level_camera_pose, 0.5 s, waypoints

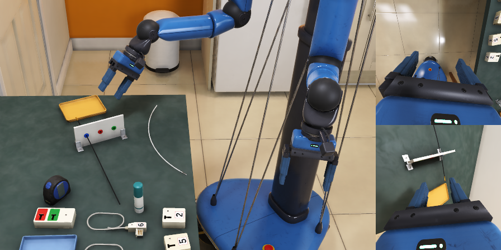R -224 860 1305, -53 75 -40, -69 -65 -30, 54. L 301 809 852, -8 97 -23, -99 -4 15, 94. Base. Camera 993, 2 60 80, 100 -3 0
R444715576447575460431435470054 L575702463492597477401496515094 B500500500

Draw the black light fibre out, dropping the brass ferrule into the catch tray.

R433718583436567462438426475050
